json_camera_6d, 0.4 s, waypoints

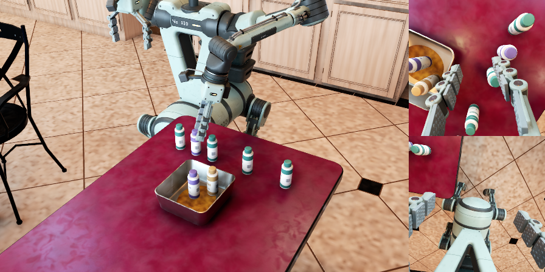R -224 -283 1274, 3 83 56, -84 -29 46, 116. L -12 -20 1170, -24 82 52, -6 -55 83, 50. Camera 1519, -2 -83 -56
{"right": {"position": [-0.224, -0.283, 1.274], "rotation": [-0.540, 0.483, -0.689, -0.841, -0.285, 0.459], "gripper": 0.116}, "left": {"position": [-0.012, -0.020, 1.170], "rotation": [-0.969, -0.163, -0.183, -0.064, -0.551, 0.832], "gripper": 0.050}}

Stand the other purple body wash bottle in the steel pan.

{"right": {"position": [-0.224, -0.282, 1.274], "rotation": [-0.540, 0.483, -0.689, -0.841, -0.285, 0.459], "gripper": 0.116}, "left": {"position": [-0.027, -0.047, 1.226], "rotation": [-0.948, -0.315, 0.040, 0.217, -0.552, 0.805], "gripper": 0.050}}
